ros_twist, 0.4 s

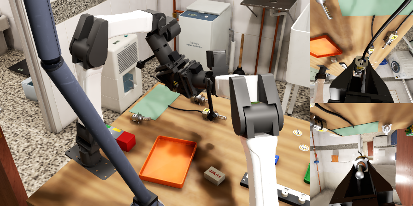R 404 193 139, 9 95 -31, -99 5 -15, 31. L 406 233 137, 11 -52 -84, 99 -1 14, 31. Camera -392 -417 779, 60 56 -57, 66 -75 -5

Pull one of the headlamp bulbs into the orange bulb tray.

right_twist: {linear: {x: -0.002, y: -0.002, z: 0.009}, angular: {x: -0.01, y: 0.01, z: 0.04}}
right_gripper: {position: 0.021}
left_twist: {linear: {x: -0.001, y: 0.001, z: 0.009}, angular: {x: 0.02, y: -0.01, z: -0.11}}
left_gripper: {position: 0.021}
